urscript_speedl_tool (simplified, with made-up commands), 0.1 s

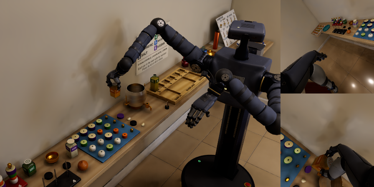R -142 938 1560, 11 98 14, -80 0 60, 44, tips 16 17 124, 24 76 125, 6 75 126, -10 43 56, -22 42 51. L 272 825 1099, 0 100 0, 86 0 52, 96, tips 15 12 123, 21 -106 124, 4 -106 125, -13 -107 122, -28 -104 102. Base. Camera 1192, 1 53 85, 100 -1 0

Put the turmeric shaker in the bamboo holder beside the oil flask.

right: speedl(in_tool([0.000, 0.000, 0.000, 0.00, 0.00, 0.00]), a=5)
right: rq_move(178)
right: set_thumb([0.000, 0.000, 0.000])
right: set_index([0.000, 0.000, 0.000])
right: set_middle([0.000, 0.000, 0.000])
right: set_ring([0.000, 0.000, 0.000])
right: set_little([0.000, 0.000, 0.000])
left: speedl(in_tool([0.000, 0.000, 0.000, 0.00, 0.00, 0.00]), a=5)
left: rq_move(0)
left: set_thumb([0.000, 0.000, 0.000])
left: set_index([0.000, 0.000, 0.000])
left: set_middle([0.000, 0.000, 0.000])
left: set_ring([0.000, 0.000, 0.000])
left: set_little([0.000, 0.000, 0.000])
set_base([-0.316, 0.000, 0.00])
